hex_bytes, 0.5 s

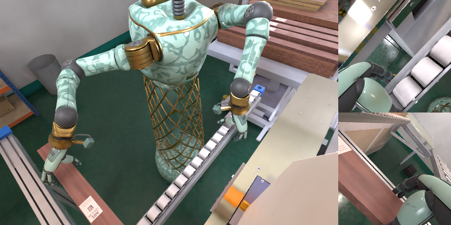R -362 554 247, -1 100 0, -67 -1 -74, 69, tips 13 -1 105, 18 79 105, 3 82 105. L 170 598 412, -36 88 32, -65 -48 59, 69, tips 13 1 105, 18 -79 105, 4 -82 105. Camera 1491, -6 76 65, 100 8 0

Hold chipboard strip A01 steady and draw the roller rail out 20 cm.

7FD7FB83480080080054C8028568017FF79A8008017A08007F47FB8317FC7F87FE4F18027AA8017FF812800801860800
